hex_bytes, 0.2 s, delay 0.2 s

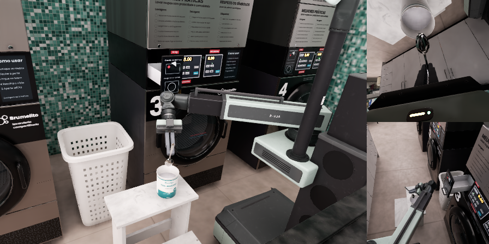R -7 579 905, 13 62 -78, 99 -1 16, 7. Camera 1331, 4 43 90, 100 -8 0

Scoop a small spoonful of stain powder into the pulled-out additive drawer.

8CC7FD89E800800800FF0
